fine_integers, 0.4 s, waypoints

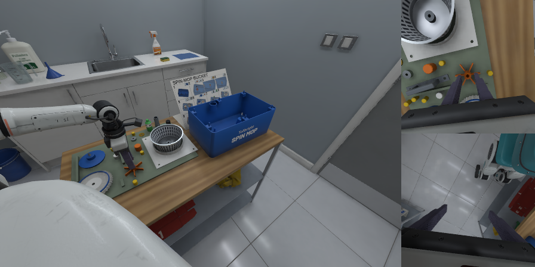R 301 -300 322, 0 0 -100, 0 100 0, 128. L 302 528 62, 0 0 -100, -46 -89 0, 38. Base. Head 34 40. Camera 140 48 569, 63 43 -65, 56 -83 0
30109,-30032,32169,-4,-31410,28,12800,30190,52770,6211,30489,-7461,51,3806,0,0,0,5990,7012

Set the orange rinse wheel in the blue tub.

30106,-30030,32173,-2,-31410,30,12800,30197,52897,5526,30498,-7451,57,3806,0,0,-1,5984,7013
